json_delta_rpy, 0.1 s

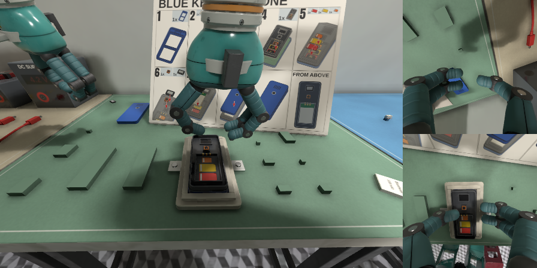R 392 62 50, 9 7 -99, 33 -94 -4, 35, tips 0 -26 130, 12 24 130, -12 27 130. L 408 371 83, 24 9 -97, 14 98 13, 22, tips 0 20 130, 12 -19 131, -12 -19 130. Base. Head 17 34. Camera 192 26 189, 79 24 -56, 29 -96 0

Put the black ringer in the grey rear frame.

{"right": {"position": {"x": 2.7, "y": -14.5, "z": 8.3}, "rotation": {"roll": 3.4, "pitch": -1.5, "yaw": -7.7}, "grip": 0.29}, "left": {"position": {"x": 21.0, "y": 10.2, "z": -2.6}, "rotation": {"roll": 0.6, "pitch": -1.2, "yaw": 0.0}}}
